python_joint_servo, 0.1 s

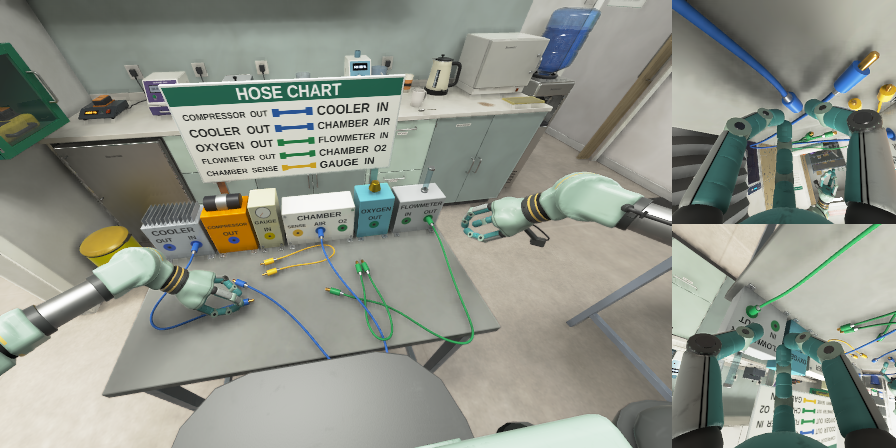R joints 68 84 -75 106 107 -55 -74, 497 -434 1027, 51 29 -81, -34 93 12, 18, tips 0 -34 146, 8 4 147, -7 4 147. L joints 50 55 -69 98 119 -71 -122, 446 202 885, -3 -60 -80, 99 12 -12, 18, tips 0 34 146, 7 -4 147, -8 -4 147. Torso joints 446. Base. Camera 106 -13 1485, 70 -11 -70, -15 -99 0
right.servo_j([1.178, 1.469, -1.311, 1.849, 1.863, -0.965, -1.296])
right.gripper.move(0.018)
right.move_thumb(0.000, -0.034, 0.146)
right.move_index(0.008, 0.004, 0.147)
right.move_middle(-0.007, 0.004, 0.147)
left.servo_j([0.876, 0.964, -1.200, 1.718, 2.071, -1.240, -2.121])
left.gripper.move(0.018)
left.move_thumb(0.000, 0.034, 0.146)
left.move_index(0.007, -0.004, 0.147)
left.move_middle(-0.008, -0.004, 0.147)
torso.move(0.446)
base.move(0.000, 0.000, 0.000)

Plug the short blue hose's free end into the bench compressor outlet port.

right.servo_j([1.177, 1.469, -1.312, 1.849, 1.862, -0.962, -1.297])
right.move_thumb(0.000, -0.035, 0.147)
right.move_index(0.007, 0.004, 0.146)
right.move_middle(-0.007, 0.004, 0.146)
left.servo_j([0.863, 0.956, -1.225, 1.692, 2.056, -1.201, -2.156])
left.gripper.move(0.017)
left.move_thumb(0.000, 0.035, 0.146)
left.move_index(0.006, -0.004, 0.146)
left.move_middle(-0.007, -0.004, 0.146)
